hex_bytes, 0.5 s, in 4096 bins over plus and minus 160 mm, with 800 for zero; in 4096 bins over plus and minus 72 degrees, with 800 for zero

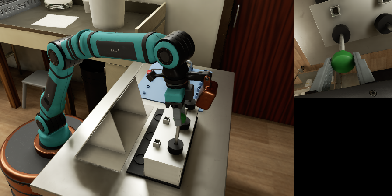R 118 489 582, 17 98 -5, 32 0 95, 38. Base. Camera 748, 2 58 81, 100 -3 0

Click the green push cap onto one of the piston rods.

84880D93F800800800BEE800800800
